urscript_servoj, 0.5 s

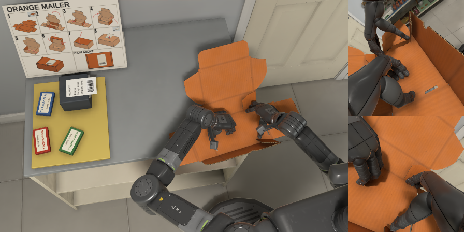R joints 15 13 -31 116 3 -85 38, 430 -77 827, 2 14 -99, 100 0 2, 96, tips 16 -11 124, 21 104 125, 4 106 125, -13 106 122, -28 105 102. L joints 52 34 -66 92 83 -62 -44, 429 62 817, 1 0 -100, -1 100 0, 39, tips 15 -21 124, 21 -74 125, 4 -75 125, -13 -77 122, -27 -79 109. Torso joints 314. Base. Camera 24 412 2048, 39 -15 -91, -30 -95 2
servoj([0.2535, 0.2194, -0.5381, 2.0209, 0.0469, -1.4751, 0.6600]) # right
rq_move(0) # right
set_thumb([0.016, -0.011, 0.124]) # right
set_index([0.021, 0.104, 0.125]) # right
set_middle([0.004, 0.106, 0.125]) # right
set_ring([-0.013, 0.106, 0.122]) # right
set_little([-0.028, 0.105, 0.102]) # right
servoj([0.9060, 0.5928, -1.1527, 1.6090, 1.4429, -1.0870, -0.7757]) # left
rq_move(152) # left
set_thumb([0.015, -0.021, 0.124]) # left
set_index([0.021, -0.074, 0.125]) # left
set_middle([0.004, -0.075, 0.125]) # left
set_ring([-0.013, -0.077, 0.122]) # left
set_little([-0.027, -0.079, 0.109]) # left
set_torso([0.314])
set_base([0.000, 0.000, 0.0000])

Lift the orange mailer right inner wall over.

servoj([0.2235, 0.3567, -0.4048, 2.0800, 0.2367, -1.4606, 0.6008]) # right
set_thumb([0.018, -0.013, 0.122]) # right
set_index([0.022, 0.107, 0.124]) # right
servoj([0.8986, 0.5893, -1.1690, 1.5959, 1.4230, -1.0894, -0.7776]) # left
rq_move(144) # left
set_thumb([0.015, -0.019, 0.124]) # left
set_index([0.021, -0.076, 0.126]) # left
set_middle([0.004, -0.076, 0.125]) # left
set_ring([-0.013, -0.076, 0.122]) # left
set_little([-0.027, -0.080, 0.109]) # left
set_base([0.000, 0.000, -0.0002])
